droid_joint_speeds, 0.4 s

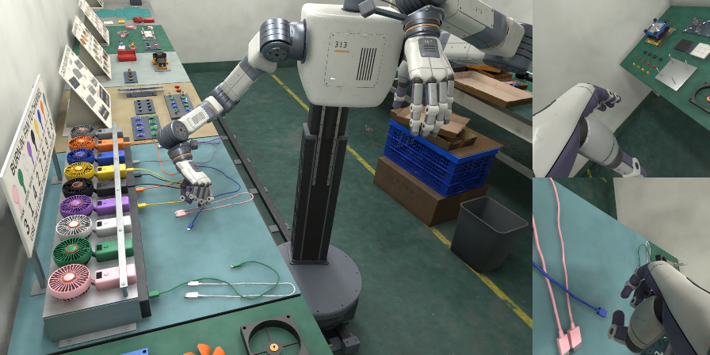R joints -35 27 39 109 79 -71 -100, 312 -461 59, 37 -18 -91, 44 90 0, 10, tips 17 29 107, 18 65 108, 6 43 74, -10 40 66, -21 39 59. L joints 104 12 -74 81 66 -97 64, 607 -15 498, 0 0 -100, -100 0 0, 96, tips 15 12 123, 21 -106 124, 4 -106 125, -13 -107 122, -28 -104 102. Torso joints 792. Base. Camera 1285 -321 791, -84 6 -54, 4 100 5

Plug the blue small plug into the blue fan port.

[0.21, 0.11, -0.26, -0.51, 0.13, -0.04, -0.58, 0.90, 0.000, 0.000, 0.000, 0.000, 0.000, 0.000, 0.000, 0.000, 0.000, 0.000, 0.000, 0.000, 0.000, 0.000, 0.000, 0.00, 0.01, 0.00, 0.01, 0.00, 0.00, 0.00, 0.00, 0.000, 0.000, 0.000, 0.000, 0.000, 0.000, 0.000, 0.000, 0.000, 0.000, 0.000, 0.000, 0.000, 0.000, 0.000, 0.000, 0.000, 0.000, 0.000]
